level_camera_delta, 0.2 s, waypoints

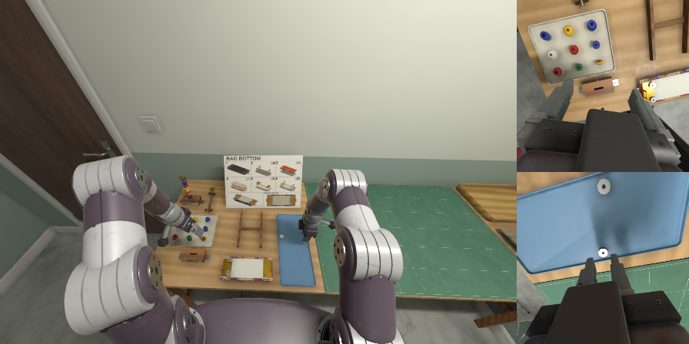R 219 822 429, -1 100 -1, 6 1 100, 27. L -280 700 400, 11 97 22, 91 -1 -41, 94. Base. Camera 890, 0 69 72, 100 0 0

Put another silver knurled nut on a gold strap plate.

R503511501500500499500 L500500500 B500500500
